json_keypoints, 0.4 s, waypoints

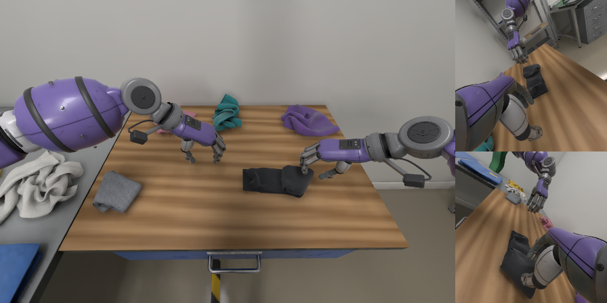R 443 -240 883, 7 16 -98, 37 91 18, 32, tips 15 23 124, 21 70 125, 4 71 126, -12 71 122. L 471 65 907, 0 -1 -100, -7 100 -1, 48, tips 15 -15 124, 21 -79 126, 4 -79 125, -13 -79 122. Base. Head 0 50. Camera 166 0 1303, 64 0 -77, 0 -100 0
{"right": {"points": [434.8, -259.4, 1001.5, 433.3, -263.5, 878.8, 452.7, -216.2, 888.0], "thumb": [15.2, 23.5, 124.1], "index": [21.1, 70.1, 125.2], "middle": [4.0, 70.8, 125.5], "ring": [-12.4, 70.9, 121.7]}, "left": {"points": [471.5, 65.2, 1027.2, 468.9, 98.6, 907.0, 473.6, 30.6, 907.4], "thumb": [14.9, -15.4, 124.1], "index": [20.9, -78.5, 125.6], "middle": [3.8, -78.6, 125.2], "ring": [-12.7, -79.2, 122.1]}, "base": [0.0, 0.0, 0.000], "head": [-0.001, 0.871]}

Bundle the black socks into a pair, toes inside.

{"right": {"points": [432.7, -254.8, 944.3, 430.3, -259.2, 820.0, 464.2, -205.2, 834.7], "thumb": [15.2, 17.0, 124.1], "index": [21.1, 76.6, 125.2], "middle": [4.0, 76.8, 125.5], "ring": [-12.4, 77.4, 121.7]}, "left": {"points": [471.4, 65.3, 1027.4, 468.9, 98.3, 907.2, 473.5, 30.8, 907.6], "thumb": [14.8, -15.5, 124.1], "index": [20.9, -78.3, 125.6], "middle": [3.8, -78.5, 125.2], "ring": [-12.7, -79.3, 122.0]}, "head": [-0.002, 0.868]}
